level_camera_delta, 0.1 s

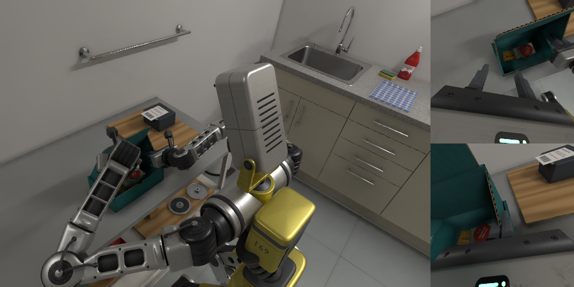R -163 796 877, -67 45 59, 67 3 74, 2. L -238 681 656, -36 79 49, 92 19 35, 56. Base. Camera 1676, 8 63 77, 99 -13 0

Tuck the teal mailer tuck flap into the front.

R500501500499500500498 L501477504490515499500 B500500500
